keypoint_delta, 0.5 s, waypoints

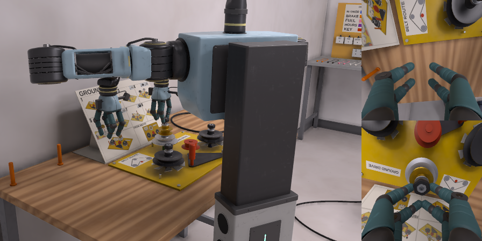R -71 462 1490, 0 100 -1, -33 -1 -94, 25, tips 18 -21 130, 19 21 131, -19 6 126, -19 -5 126. L -237 442 1251, 0 100 0, 74 0 -67, 28, tips 19 22 131, 19 -22 131, -19 -22 131, -19 21 131. Base. Camera 608, 1 30 95, 100 -2 0

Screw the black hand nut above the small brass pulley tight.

R517500511515499459484499544t501512497i500481494m500497499r500503499 L500500500503500497497500503t500500500i500500501m500500501r500500500 B500500500
